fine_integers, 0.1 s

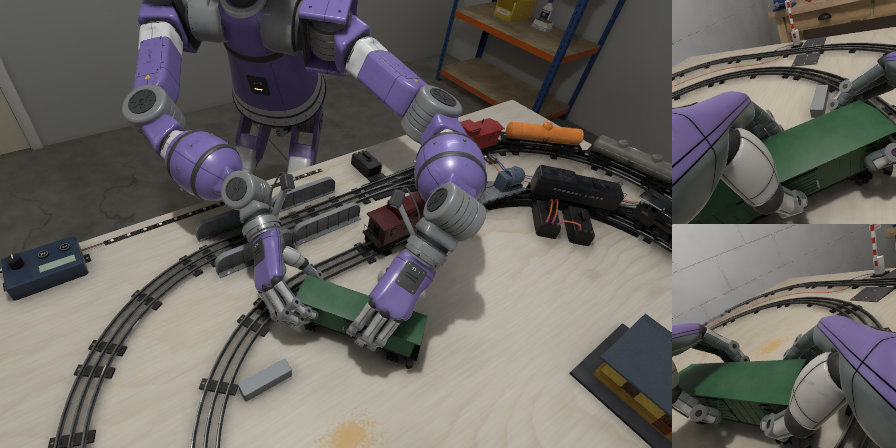R 634 299 56, 13 82 -56, 99 -10 9, 51, tips 15 13 125, 21 79 125, 4 80 125, -12 80 122. L 646 382 53, 1 -35 -94, -98 20 -9, 51, tips 15 -13 124, 21 -79 125, 4 -79 125, -13 -80 122. Camera 1046 377 642, -71 -10 -70, -20 98 7
63385,29943,5619,-17121,-16234,-9961,5087,1520,1335,12451,2091,7885,12545,419,7958,12541,-1231,8048,12165,64585,38196,5306,18152,-22574,4197,5119,1480,-1312,12438,2134,-7940,12536,386,-7922,12513,-1262,-8003,12171

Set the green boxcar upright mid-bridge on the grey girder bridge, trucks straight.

63381,29953,5635,-17103,-16246,-9955,5013,1523,1228,12444,2093,7948,12541,419,7455,12540,-1231,7544,12165,64578,38200,5302,18150,-22575,4195,3472,1479,-1459,12439,2134,-7877,12534,386,-7422,12513,-1262,-7498,12171
